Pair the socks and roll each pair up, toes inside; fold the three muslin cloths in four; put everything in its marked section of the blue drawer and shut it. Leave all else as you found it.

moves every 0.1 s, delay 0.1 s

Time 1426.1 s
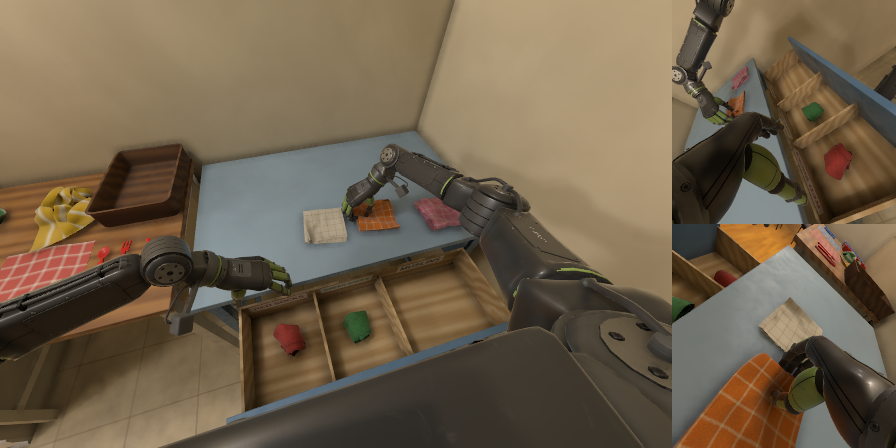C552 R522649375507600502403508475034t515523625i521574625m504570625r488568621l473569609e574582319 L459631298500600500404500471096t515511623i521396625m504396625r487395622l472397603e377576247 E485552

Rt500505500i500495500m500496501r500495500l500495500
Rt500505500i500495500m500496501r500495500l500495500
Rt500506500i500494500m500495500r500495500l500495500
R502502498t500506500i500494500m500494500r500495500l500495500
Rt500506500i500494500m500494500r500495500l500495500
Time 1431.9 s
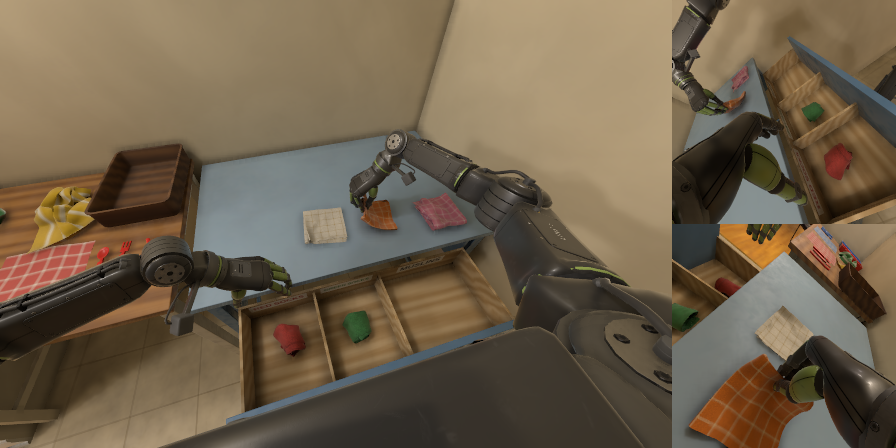C552 R524638374509600502403509477000t515537625i521552626m502550627r488547622l473549609e579577319 L459631298500600500404500471096t515511623i521396625m504396625r487395622l472397603e377576247 E485552

hold
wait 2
R501497498500501500500
R501494498
R502490499500501500500
R502486499500501500500
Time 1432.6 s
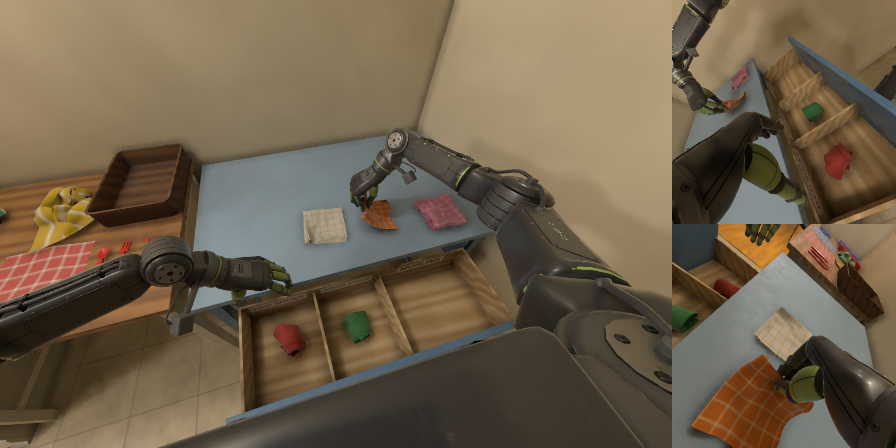C552 R524637374509600502403509478000t515537625i521552626m502550627r488547622l473549609e580577319 L459631298500600500404500471096t515511623i521396625m504396625r487395622l472397603e377576247 E485552

R503482498500502499500
R504480497501504499500
R506477496501506499500
R508475494500506499500e515487497
R509474493500508498500
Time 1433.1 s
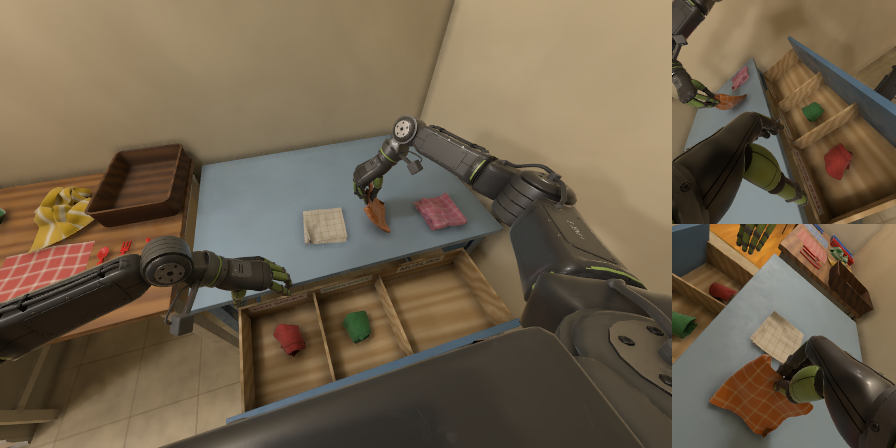C552 R527626373511599502402511485000t515536625i521552626m502550627r488547622l473549609e585573318 L459631298500600500404500471096t515511623i521396625m504396625r487395622l472397603e377576247 E485552

R509474492500510497500
R510477489500511497500
R512480486500511497500
R515484484499512496500
R516487482499513496500
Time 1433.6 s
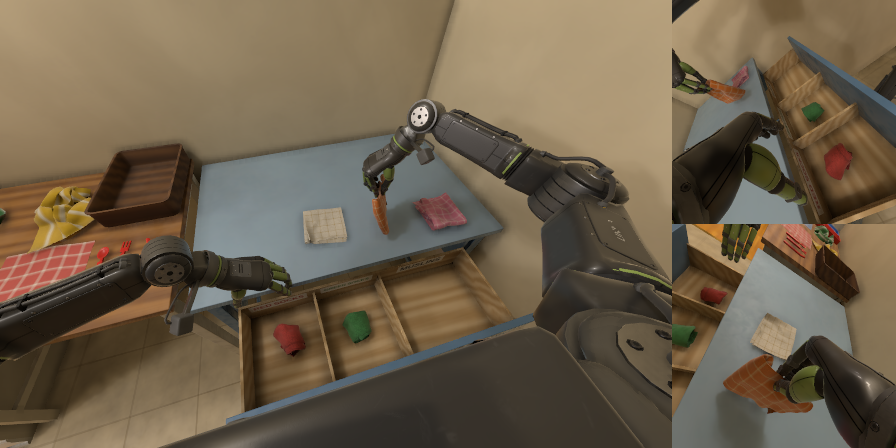C552 R533614368516599499401516504000t515537625i521551626m502550627r488547622l473549609e596567314 L459631298500600500404500471096t515511623i521396625m504396625r487395622l472397603e377576247 E485552

R517491479499512496500
R518493478499512496500
R520495477499512495500
R521497475499512495500
R521500474498511496500
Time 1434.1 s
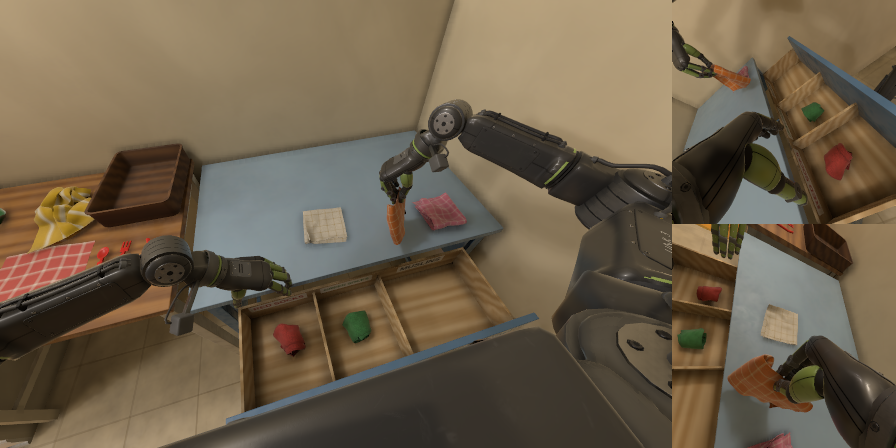C552 R543611356523597493407524527000t515537625i521551626m502550627r488547622l473549609e608563305 L459631298500600500404500471096t515511623i521396625m504396625r487395622l472397603e377576247 E485552

R521502475498511496500
R522503475498512496500
R523504475499512497500
R523505476499512497500
R523506477499512498500
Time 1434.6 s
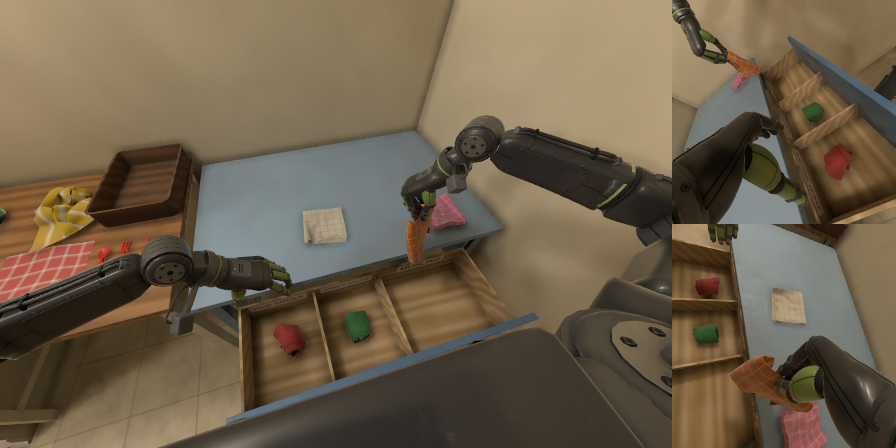C552 R557613342527595485418531548000t515537625i521551626m502550627r488547622l473549609e621558290 L459631299500600500404500471096t515511623i521396625m504396625r487395622l472397603e377576247 E485552

R523507477499513498500
R523509478499513498500
R523510479499512499500
R524512480499512499500
R524513481499512500500
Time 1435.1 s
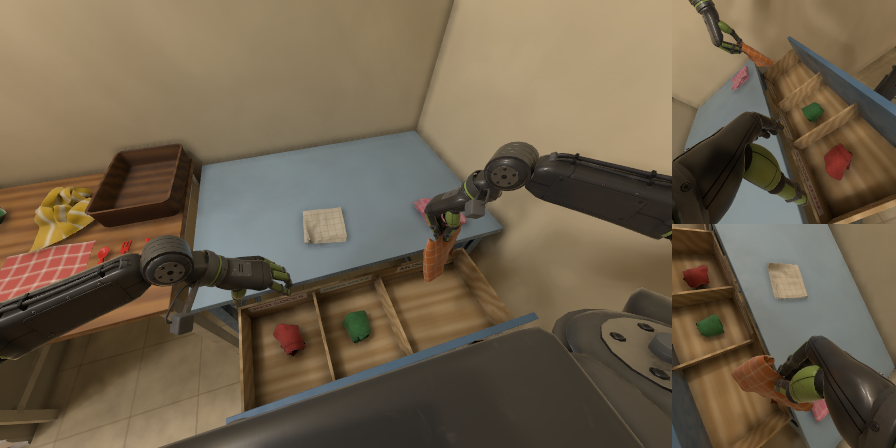C552 R568618331525594478430533563000t514537625i521551626m502550627r488547622l473549609e627553278 L459631299500600500404500471096t515511623i521396625m504396625r487395622l472397603e377576247 E485552

R524514483500511500500
R523516485500511499500
R523518485499511499500
R523519487500510500500
R523519488501510500500e502495485
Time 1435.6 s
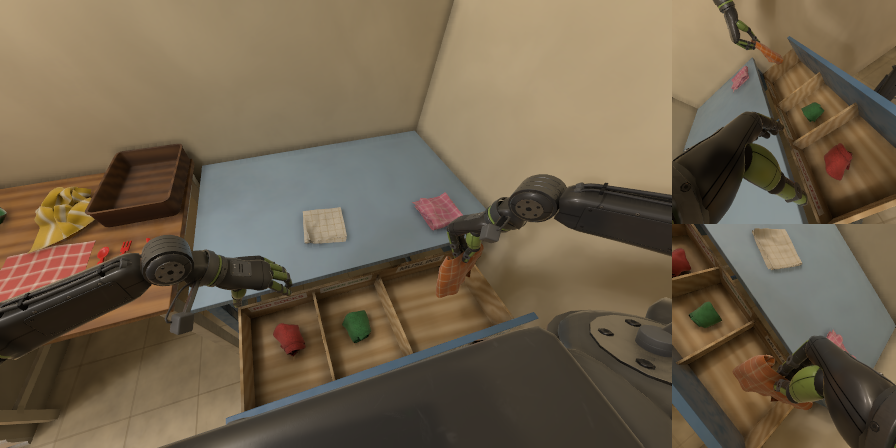C552 R581627323520594472445534576000t514537625i521551626m502551627r488547622l473549609e630546266 L459631299500600500404500471096t515511623i521396625m504396625r487395622l472397603e377576247 E485552

R523520487500510500500
R523520487501509500500
R523521486501509500500
R521521487501509500500
R521522486502509500500
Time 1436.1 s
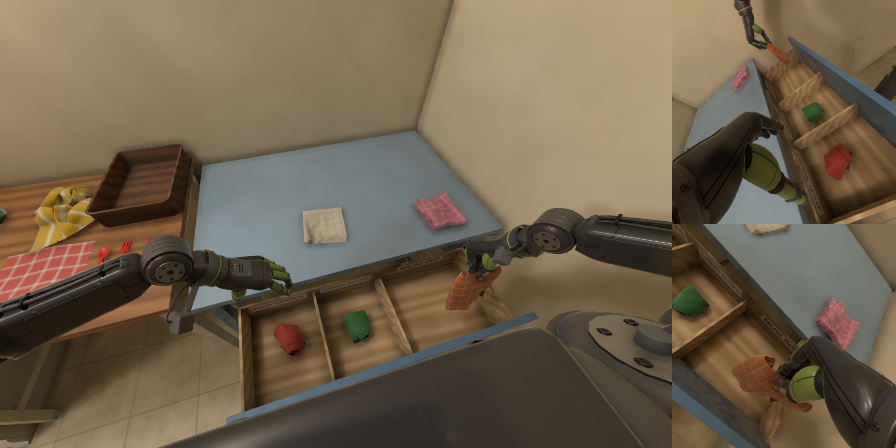C552 R595641316514594470461533586000t514537625i521551626m502551627r488547622l473549609e631542258 L459631299500600500404500471096t515511623i521396625m504396625r487395622l472397603e377576248 E485552

R519522486502509501500
R517522485502508501500
R515521486503506500500
R512518487503505500500
R510515489502504501500
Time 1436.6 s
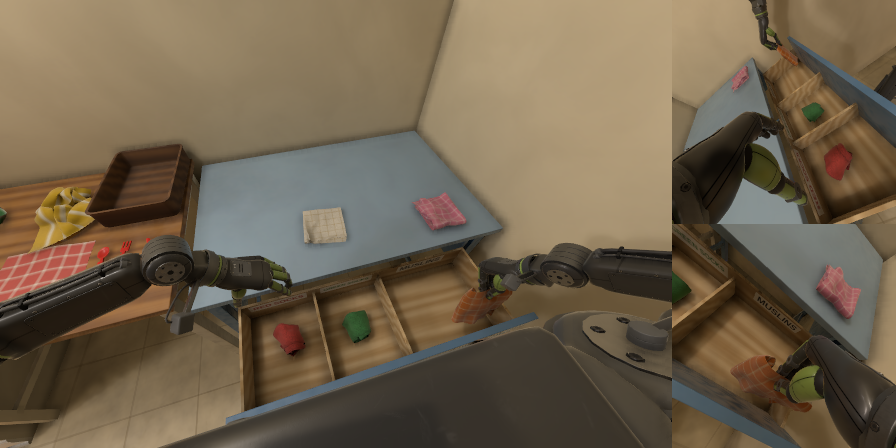C552 R604652309509596472472529591000t514537625i521551626m502551627r488547622l473549609e631542257 L459631299500600500404500471096t515511623i521396625m504396625r487395622l472397603e377576248 E485552

R508512491502503501500
R505510493502502500500
R502507495
R501504496501500500500
hold
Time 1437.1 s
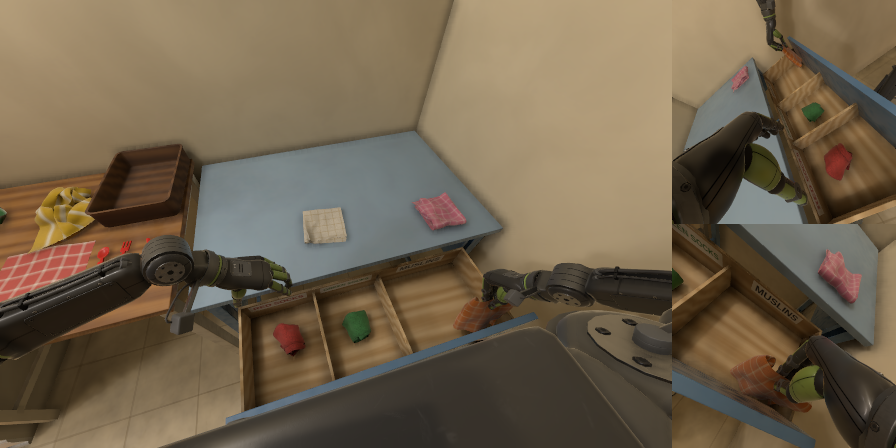C552 R607658305507596475475526593000t514537625i521551626m502551627r488547622l473549609e631544257 L459631299500600500404500471096t515511623i521396625m504396625r487395622l472397603e377576248 E485552

hold
hold
hold
hold
R498499499
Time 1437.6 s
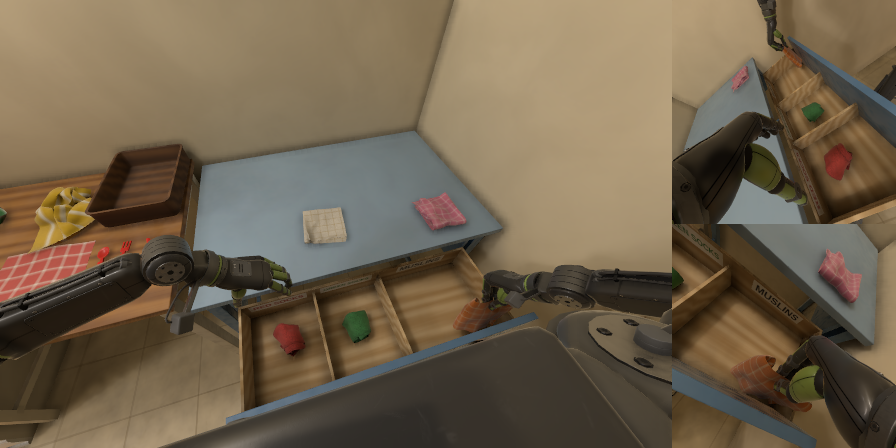C552 R607659305507597475475526593000t514537625i521551626m502551627r488547622l473549609e631544257 L459631299500600500404500471096t515511623i521396625m504396625r487395622l472397603e377576248 E485552

hold
hold
hold
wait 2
R499500500
R499502500
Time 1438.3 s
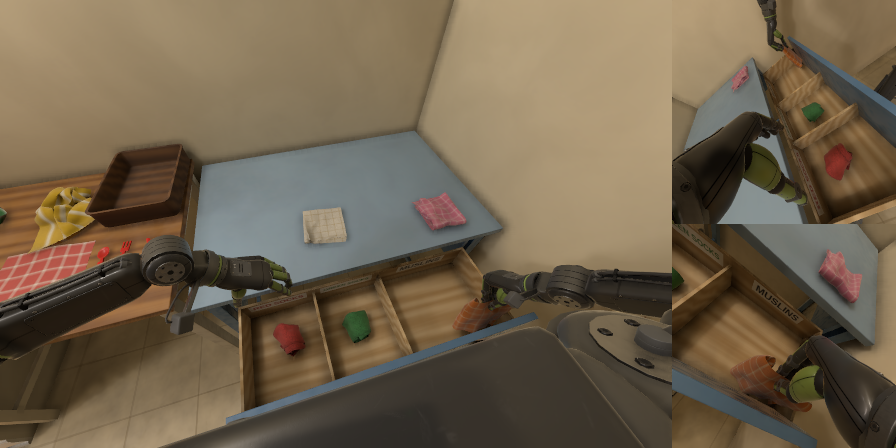C552 R607659305507597475475526593000t514537625i521551626m502551627r488547622l473549609e631544257 L459631299500600500404500471096t515511623i521396625m504396625r487395622l472397603e377576248 E485552

R499505501
R499507502
R499510504
R498512506501500500500
R498514508
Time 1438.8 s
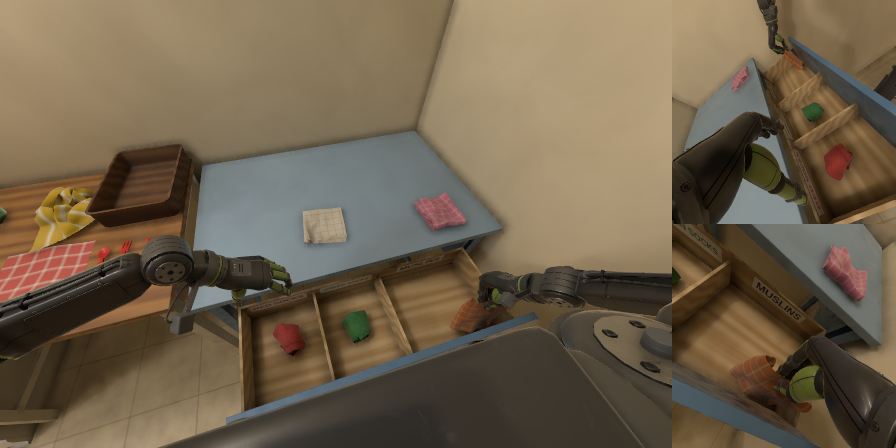C552 R607664307507597475475526593000t514537625i521551626m502551627r488547622l473549609e631547260 L459631299500600500404500471096t515511623i521396625m504396625r487395622l472397603e377576248 E485552

R497516509
R496517511
R496516513501500500500
R495515514
R495514514501500500500
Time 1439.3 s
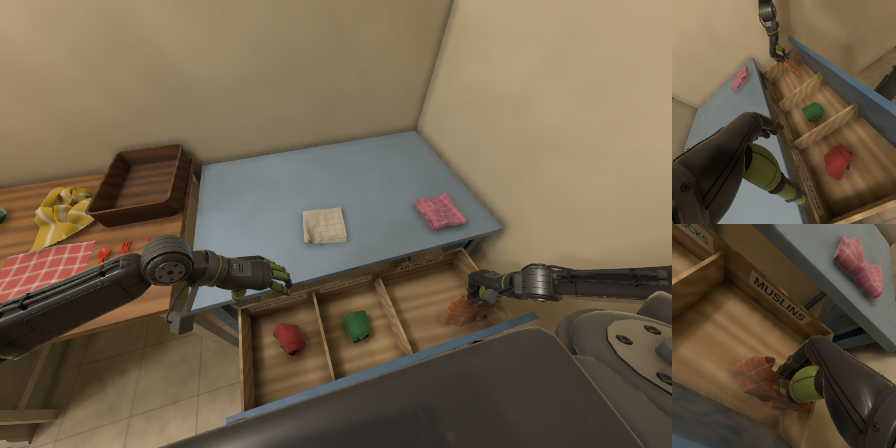C552 R605673313506597476474525593000t514537625i521551626m502551627r488547622l473549609e629554270 L459631299500600500404500471096t515511623i521396625m504396625r487395622l472397603e377576247 E485552

R495514514
R495515514501500500500
R495514515502501500500
R495513515
R495513515501500500500
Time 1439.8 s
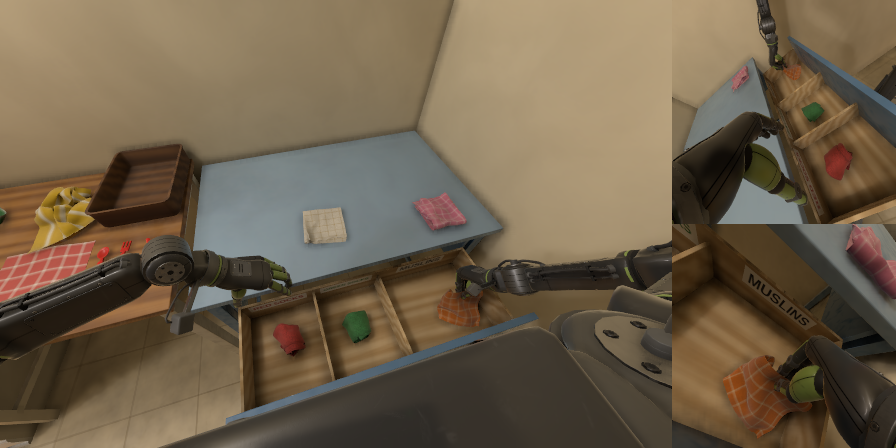C552 R603682321506597478475523594000t514537625i521551626m502551627r488547622l473549609e625561281 L459631299500600500404500471096t515511623i521396625m504396625r487395622l472397603e377576247 E485552

R494513516
R495512516501500500500
R495511516
R495510514501500500500
R496508513
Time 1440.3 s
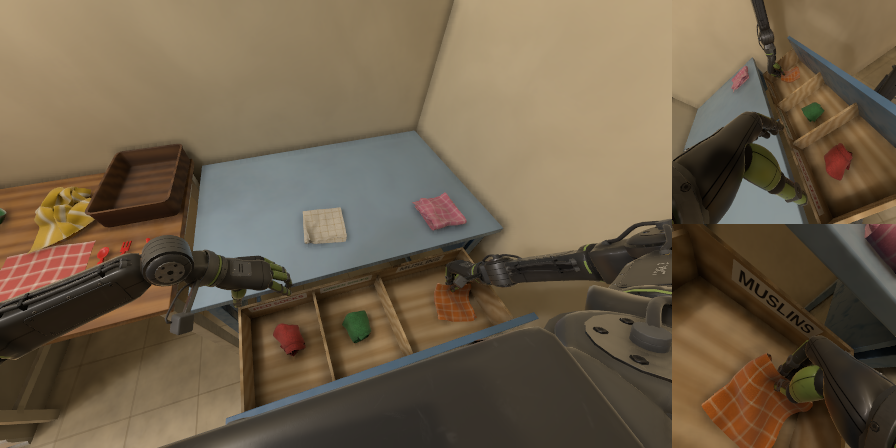C552 R600689330506597478474522594000t514537625i521551626m502551627r488547622l473549609e620569288 L459631299500600500404500471096t515511623i521396625m504396625r487395622l472397603e377576247 E485552

R497507510501500500500
R497505508
R498503505501500500500
R498500503
R499500501
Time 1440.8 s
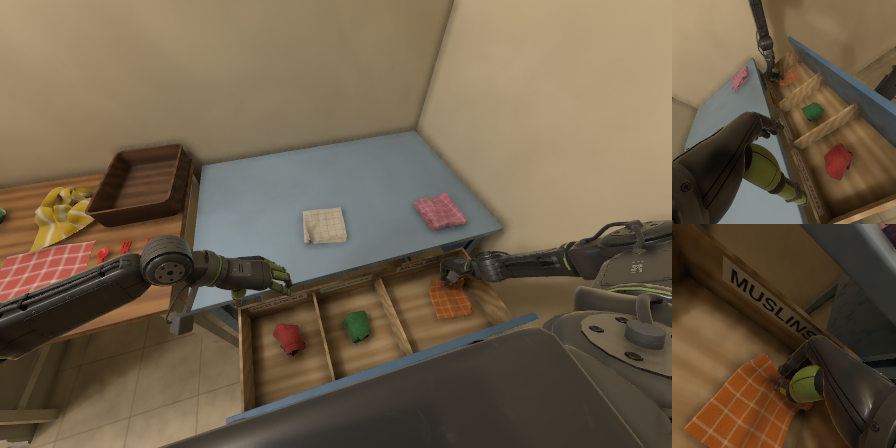C552 R599693335505598480474521594000t514537625i521551626m502551627r488547622l473549609e616573292 L459631299500600500404500471096t515511623i521396625m504396625r487395622l472397603e377576247 E485552

R500499500
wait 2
R499499499t507546474
R499500500t505533484i498484493m503492494r499506501l498506501
R499501500t502506496i500504499m501509498r499514501l498516501
R499501500t500486500i499519500m501518499r499522500l499524500
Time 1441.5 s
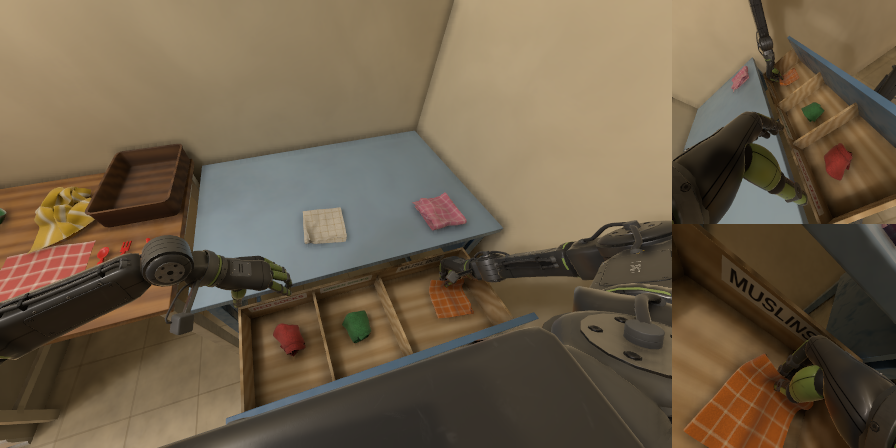C552 R599693336505598480474521594000t515538625i522552626m503553627r487550622l472552610e616574292 L459631299500600500404500471096t515511623i521396625m504396625r487395622l472397603e377576247 E485552

Rt500482500i499520500m500515499r500516499l501517499
Rt500481501i499519499m501514499r501509499l501509499
Rt500492500i500507499m501506499r501506499l501504499
Rt500499500i500501500m500503500
Rr500503500
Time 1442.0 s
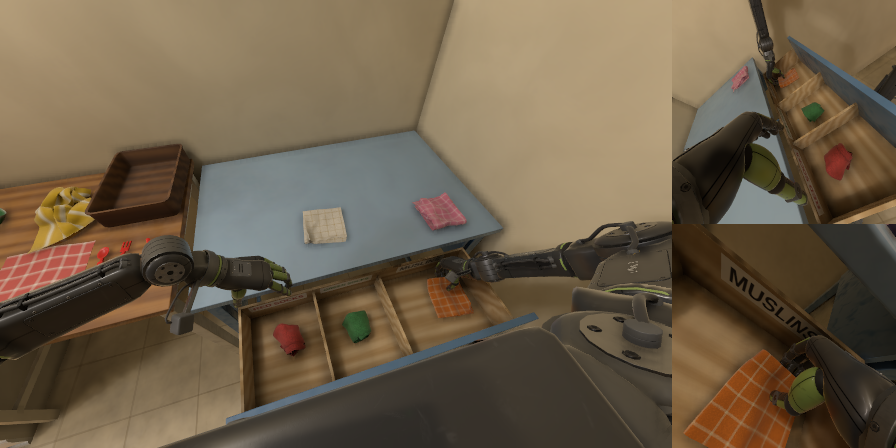C552 R599694336505598480474521594037t515520625i521574625m504572625r487570622l472573609e615574292 L459631299500600500404500471096t515511623i521396625m504396625r487395622l472397603e377576247 E485552

Ri500499500
hold
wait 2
R500497499
R499495499501500500500
R499492499
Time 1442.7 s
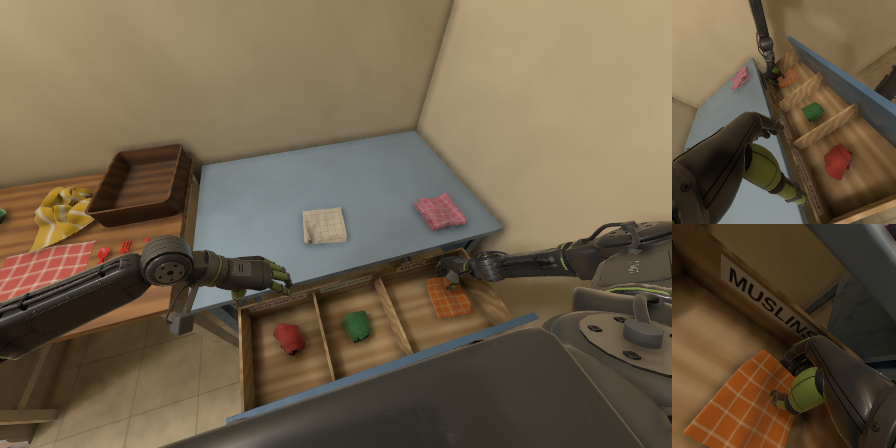C552 R599693336505598480474520594036t515522625i521572625m504573625r487573622l472575609e616574291 L459631299500600500404500471096t515511623i521396625m504396625r487395622l472397603e377576247 E485552

R499490499502500500500
R500487499
R500485496502500501500
R499482496503499501500
R499480495503498501500
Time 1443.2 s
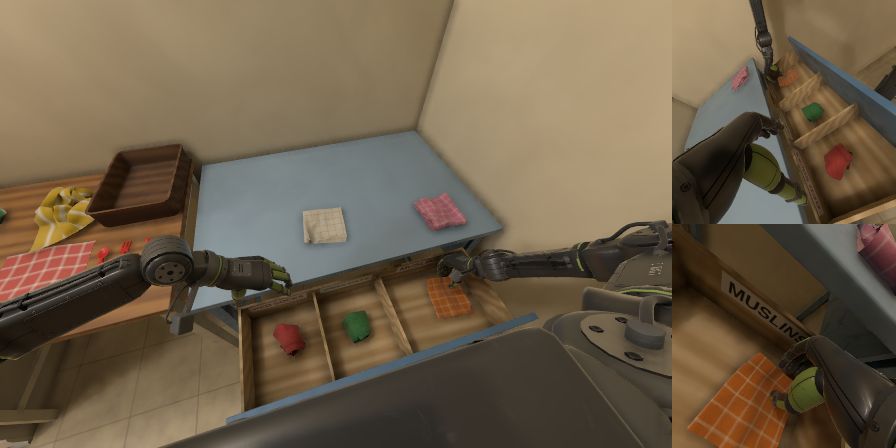C552 R599687336505599484474517595036t515522625i521572625m504572625r487573622l472575609e619570289 L459631299500600500404500471096t515511623i521396625m504396625r487395622l472397603e377576247 E485552

R498480494503498501500
R498481493503498501500
R498483492502498500500
R499484493502498500500
R499487494501498501500
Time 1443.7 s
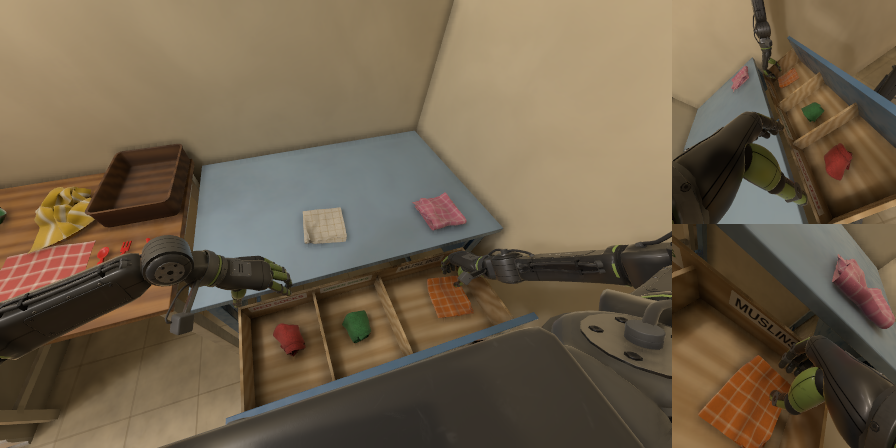C552 R598678333504599489470512595036t515522625i521572625m504572625r487573622l472575609e624564282 L459631299500600500404500471096t515511623i521396625m504396625r487395622l472397603e377576247 E485552

R499490495501498501500
R499493496
R499495497
R499497498
hold
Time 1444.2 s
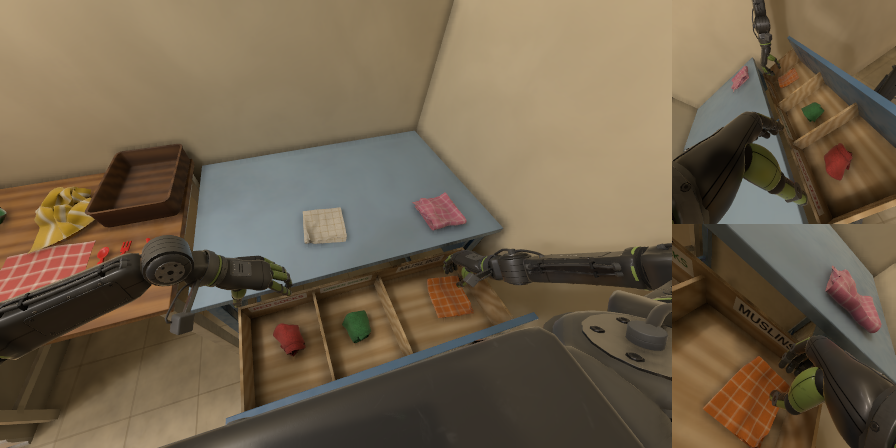C552 R597674331504599490468511594036t515522625i521572625m504573625r487573622l472575609e626560279 L459631299500600500404500471096t515511623i521396625m504396625r487395622l472397603e377576247 E485552

hold
R498496498500499500500t500492500i500508500m500508500r500508500l501506500
R496492498500498500500
R493486497500497500500l500505500
R490481495500496499500l499503500
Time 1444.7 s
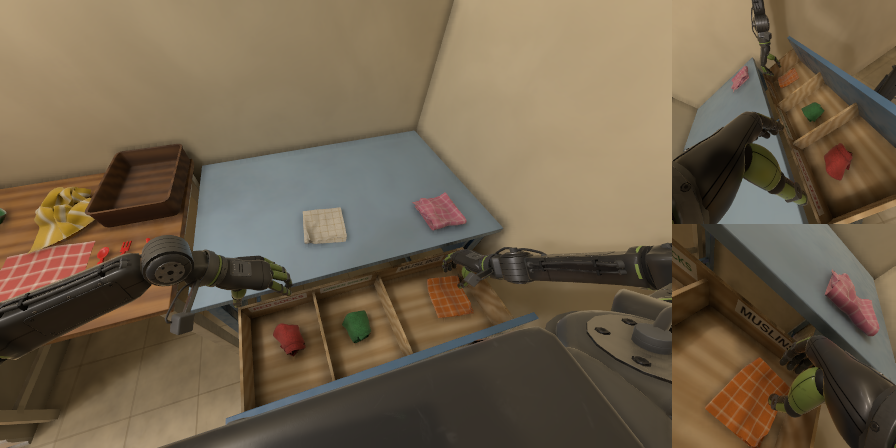C552 R596671330504599490465511593050t515514625i521580625m504580625r487580622l473580609e627558278 L459631299500600500404500471096t515511623i521396625m504396625r487395622l472397603e377576247 E485552

R487476495499495499500
R483472494498494499500
R478468494498491499500
R474465495499489499500
R471466496499489499500
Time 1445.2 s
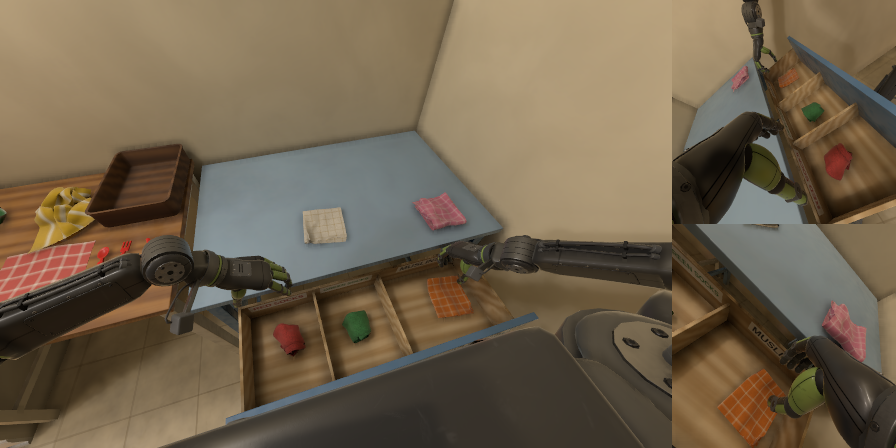C552 R587657328506599488455513588052t515514625i521580625m504580625r487580622l472582609e629554272 L459631299500600500404500471096t515511623i521396625m504396625r487395622l472397603e377576247 E485552

R468467498498488499500
R466469501498487500500
R464471503499487500500
R463475505499487499500
R461477507499486499500
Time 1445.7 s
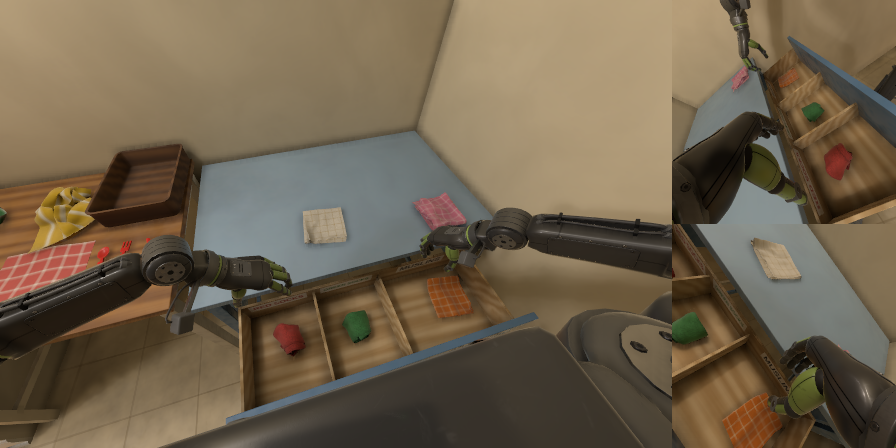C552 R568640330511599488435516574052t515514625i521580625m504580625r487580622l472582609e628553274 L459631299500600500404500471096t515511623i521396625m504396625r487395622l472397603e377576247 E485552

R460480508500486500500
R460482509500486501500
R460485511500486501500
R459487513501487501500
R459489514501487501500
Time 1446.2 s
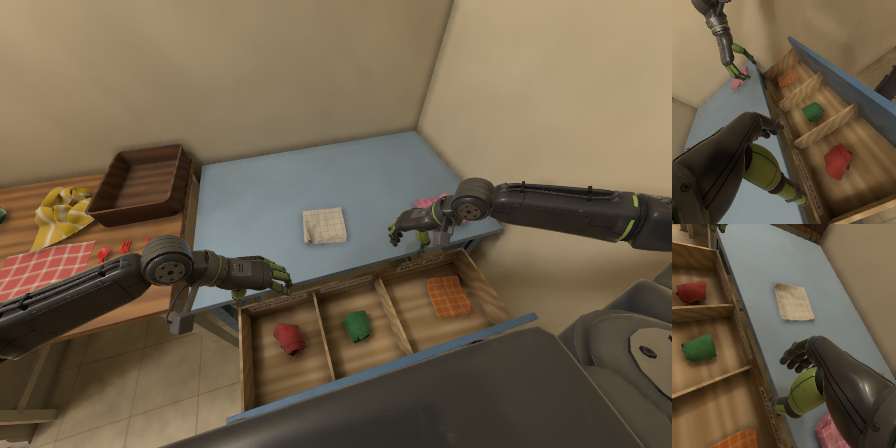C552 R546631336513599491417516554052t515514625i521580625m504580625r487580622l472582609e621556290 L459631299500600500404500471096t515511623i521396625m504396625r487395622l472397603e377576247 E485552

R458490514501486501500e474501537
R458491515501486501500
R458493515501486501500
R459495515500486502500
R459497515500486502500
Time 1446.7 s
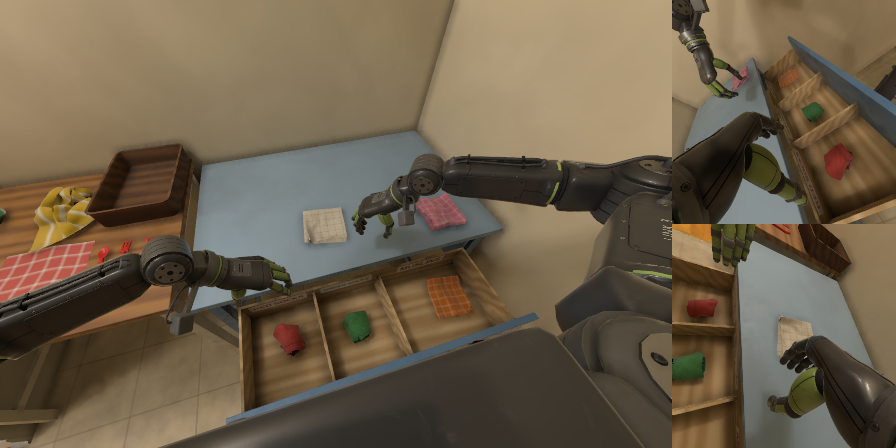C552 R525628344513599495407514533052t515514625i521580625m504580625r487580622l472582609e609557306 L459631299500600500404500471096t515511623i521396625m504396625r487395622l472397603e377576247 E485552

R459499516501487501500
R458500516501486501500
R459503516501486502500
R460505516501487502500e458509519
R461507516500487502500e455508517
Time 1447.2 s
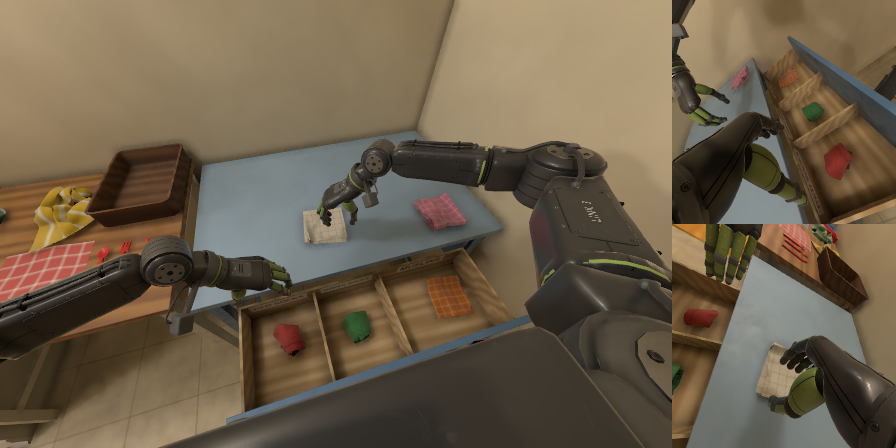C552 R500629354512599499401512505052t515514625i521580625m504580625r487580622l472582609e583562322 L459631298500600500404500471096t515511623i521396625m504396625r487395622l472397603e377576247 E485552

R462509515500488502500
R466511513501489502500
R471511511501491501500
R477510508501493501500
R482510506500495501500
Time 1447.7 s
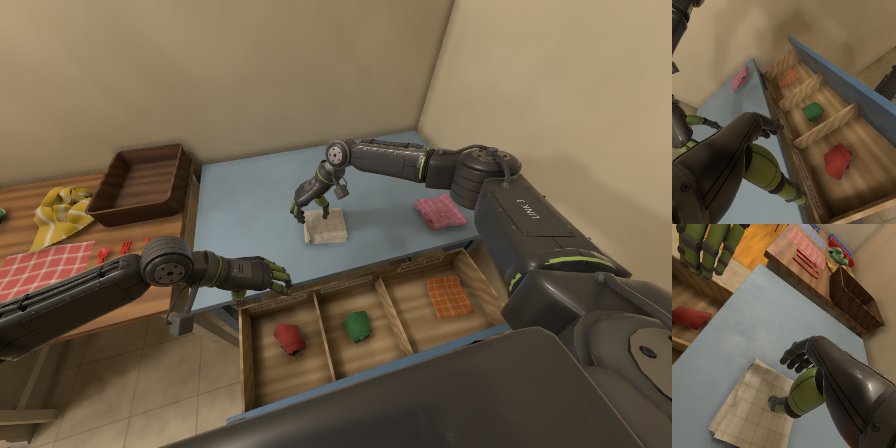C552 R484634361510600501401510487052t515514625i521580625m504580625r487580622l472582609e565567326 L459631298500600500404500471096t515511623i521396625m504396625r487395622l472397603e378576247 E485552

R488507504500496501500
R493504502
R498501501501499500500
hold
hold
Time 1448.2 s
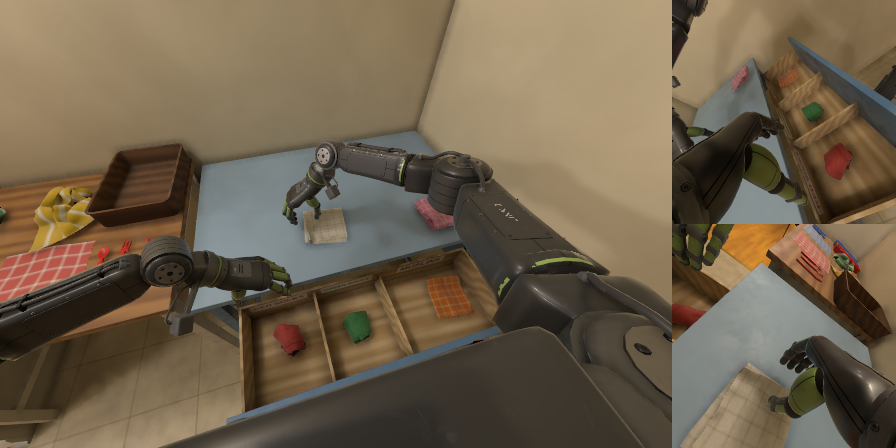C552 R479638363509600501402509482052t515514625i521580625m504580625r487580622l472582609e556571326 L459631298500600500404500471096t515511623i521396625m504396625r487395622l472397603e378576247 E485552

hold
hold
hold
R502498499
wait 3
R501501500
R501503500500500501500
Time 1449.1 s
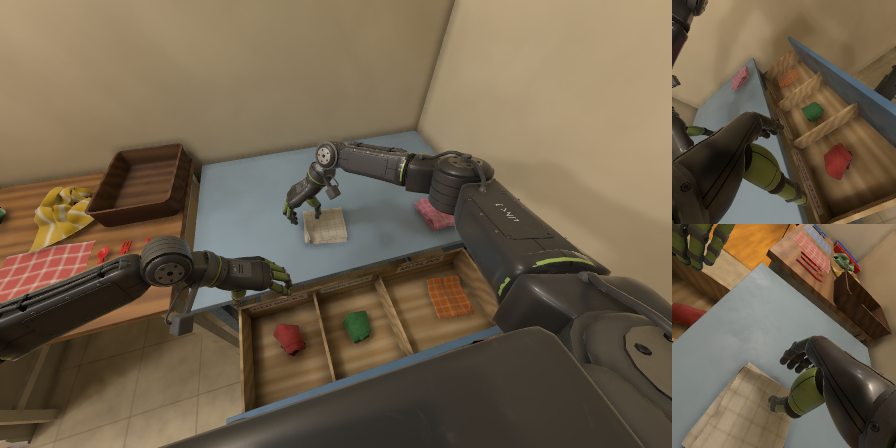C552 R479637363509600502402509482052t515514625i521580625m504580625r487580622l472582609e556571326 L459631298500600500404500471096t515511623i521396625m504396625r487395622l472397603e378576247 E485552

R501506499
R502508500
R501510500500500501500
R501510500
R501510500500500501500
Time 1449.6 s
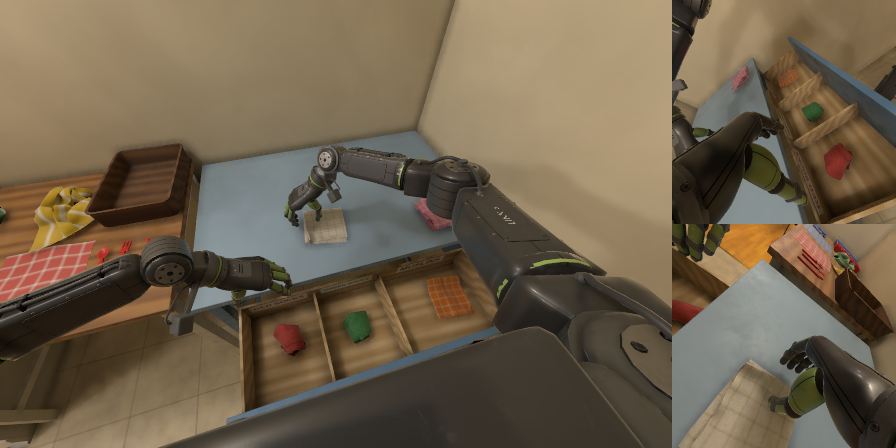C552 R479642364508600501402508482052t515514625i521580625m504580625r487580622l472582609e555573325 L459631298500600500404500471096t515511623i521396625m504396625r487395622l472397603e378576247 E485552

R501509500
R501507500500501501500
R501504499
hold
hold
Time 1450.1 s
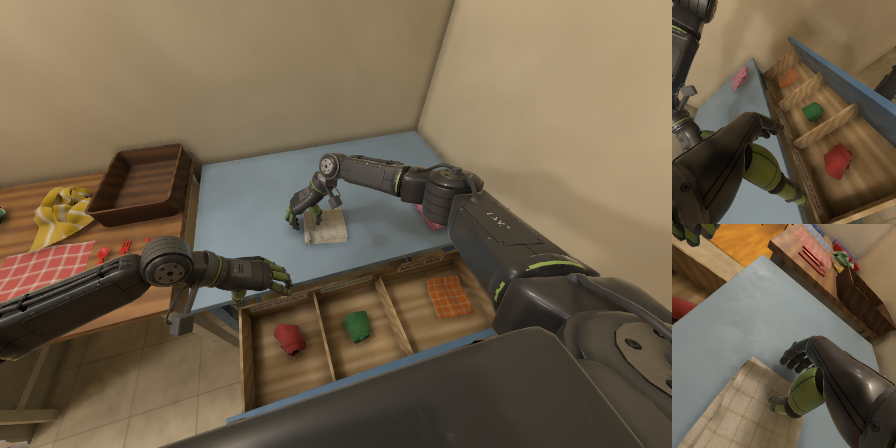C552 R479646364506600501402506483052t515514625i521580625m504580625r487580622l472582609e554577324 L459631298500600500404500471096t515511623i521396625m504396625r487395622l472397603e378576247 E485552

hold
R501501499
R501504499
R501505499
R501503499
R501501499
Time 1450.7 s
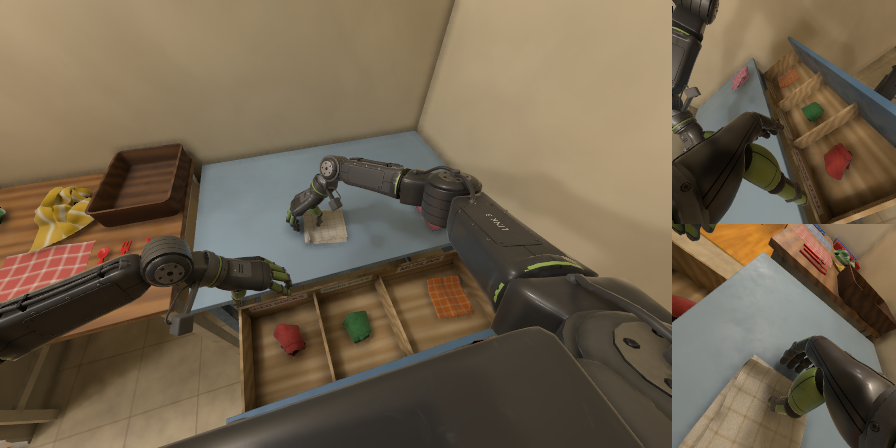C552 R480648364507600501402507483052t515514625i521580625m504580625r487580622l472582609e554578324 L459631298500600500404500471096t515511623i521396625m504396625r487395622l472397603e378576247 E485552

R501501499
R501501499
R501502499
R501502499
R501502499
